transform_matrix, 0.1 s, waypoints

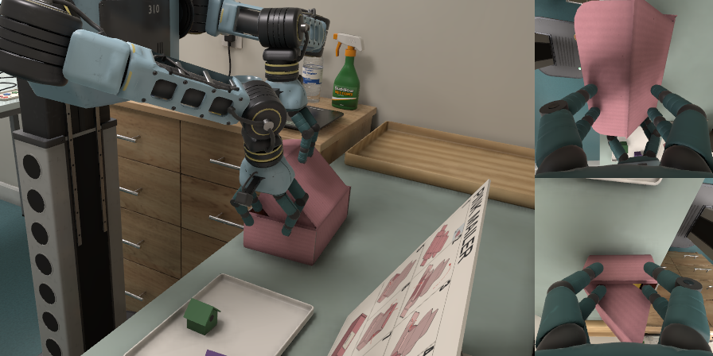R 486 -92 888, -4 34 -94, -99 -10 0, 52, tips 18 -34 131, 19 34 131, -19 34 131, -19 -34 131. L 446 17 967, 9 1 -100, 99 12 9, 69, tips 18 43 131, 19 -43 131, -19 -43 131, -19 43 131. Base. Camera 874 -834 1313, -44 81 -39, 87 49 5
right matrix: 0.095 -0.995 -0.036 0.486 -0.935 -0.102 0.339 -0.092 -0.341 0.002 -0.940 0.888; gripper: 0.052; thumb: 0.018 -0.034 0.131; index: 0.019 0.034 0.131; middle: -0.019 0.034 0.131; ring: -0.019 -0.034 0.131
left matrix: -0.117 0.989 0.091 0.446 0.993 0.116 0.012 0.017 0.002 0.092 -0.996 0.967; gripper: 0.069; thumb: 0.018 0.043 0.131; index: 0.019 -0.043 0.131; middle: -0.019 -0.043 0.131; ring: -0.019 0.043 0.131
base: 0.000 0.000 0.000

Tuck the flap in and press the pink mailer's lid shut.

right matrix: 0.088 -0.996 -0.026 0.486 -0.938 -0.091 0.335 -0.089 -0.336 -0.005 -0.942 0.871; gripper: 0.053; thumb: 0.018 -0.035 0.131; ring: -0.019 -0.035 0.131
left matrix: -0.117 0.989 0.092 0.447 0.993 0.116 0.013 0.017 0.002 0.093 -0.996 0.955; gripper: 0.070; thumb: 0.018 0.044 0.131
base: 0.000 0.000 0.001
